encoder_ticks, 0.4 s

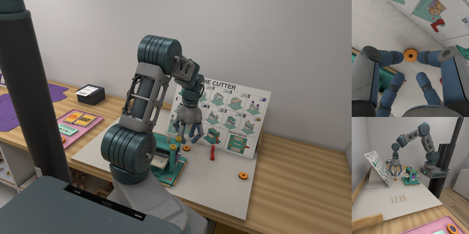R joints -56 62 27 104 0 49 95, 539 91 83, -1 0 -100, -20 -98 0, 40, tips 0 -30 157, 29 0 158, 0 29 158, -29 0 157. Torso joints 580. Base. Camera -286 -153 711, 80 29 -52, 37 -93 5
1415,2759,2359,3233,2048,2608,3128,40,0,-30,157,29,0,158,0,29,158,-29,0,157,580,0,0,2048

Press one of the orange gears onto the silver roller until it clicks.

1415,2758,2379,3241,2048,2575,3122,40,0,-29,157,29,0,158,0,29,158,-29,0,157,580,0,0,2048
